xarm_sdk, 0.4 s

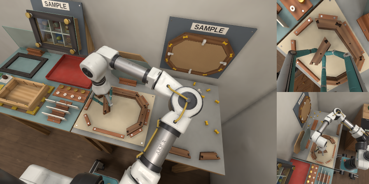R 491 13 917, 0 -1 -100, 36 -93 0, 20, tips 0 -29 199, 8 8 196, -6 8 196. Base. Camera 186 -238 1583, 53 13 -84, 25 -97 1
arm.set_servo_cartesian([491.2, 13.1, 917.0, 179.7, 0.3, 21.4])
arm.set_gripper_position(99)
arm.move_thumb(0.0, -28.6, 199.1)
arm.move_index(7.6, 8.0, 195.9)
arm.move_middle(-6.1, 8.2, 195.7)
base.move(0.0, 0.0, 0.0)

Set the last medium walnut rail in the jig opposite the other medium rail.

arm.set_servo_cartesian([490.1, 107.5, 908.8, 180.1, 0.1, 1.2])
arm.set_gripper_position(28)
arm.move_thumb(0.0, 2.3, 189.2)
arm.move_index(8.9, -11.9, 191.8)
arm.move_middle(-8.1, -12.8, 191.7)
base.move(0.0, 0.1, 0.0)
